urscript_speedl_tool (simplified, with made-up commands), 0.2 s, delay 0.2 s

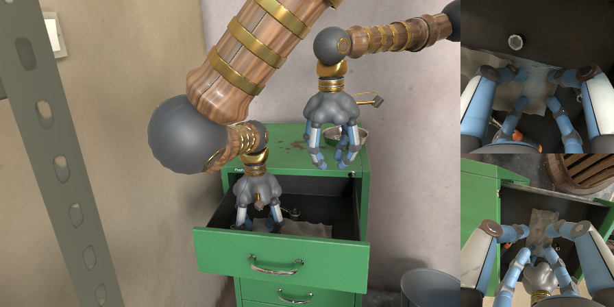R 225 369 809, 1 100 0, -78 1 -63, 45, tips 0 -32 179, 32 0 179, 0 32 179, -32 0 179. L 30 572 818, 0 100 0, -71 0 -70, 55, tips 0 37 178, 36 0 178, 0 -38 178, -37 0 178. Camera 1297, -4 38 93, 100 10 0

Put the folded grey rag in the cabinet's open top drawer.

right: speedl(in_tool([0.000, 0.000, 0.000, 0.00, 0.00, 0.00]), a=5)
right: rq_move(197)
right: set_thumb([0.000, 0.000, 0.000])
right: set_index([0.000, 0.000, 0.000])
right: set_middle([0.000, 0.000, 0.000])
right: set_ring([0.000, 0.000, 0.000])
left: speedl(in_tool([0.000, 0.000, 0.000, 0.00, 0.00, 0.00]), a=5)
left: rq_move(238)
left: set_thumb([0.000, -0.043, -0.018])
left: set_index([-0.055, 0.000, -0.026])
left: set_middle([0.000, 0.051, -0.026])
left: set_ring([0.054, -0.002, -0.025])
